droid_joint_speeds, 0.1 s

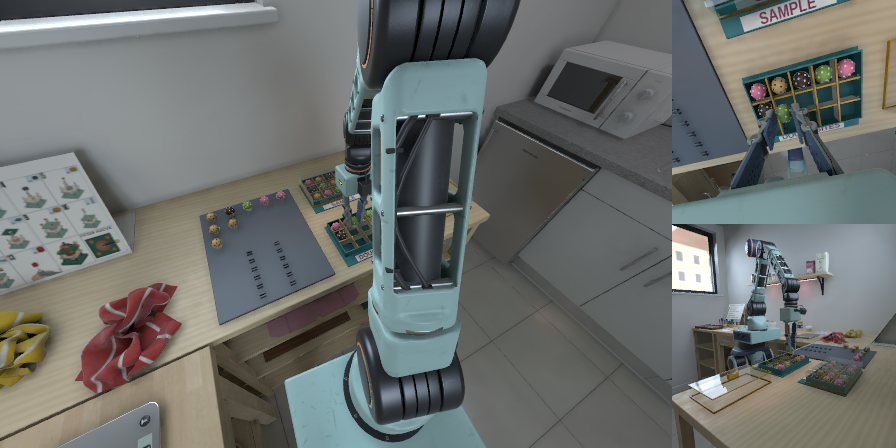R joints 11 21 -6 115 2 44 -24, 441 -121 86, 0 -1 -100, 11 -99 1, 27. Torso joints 393. Base. Camera -7 107 626, 62 -23 -75, -35 -93 0

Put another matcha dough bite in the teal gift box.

[-0.01, 0.04, 0.00, 0.04, 0.01, -0.09, 0.01, 0.81, 0.000, 0.000, 0.000, 0.00]
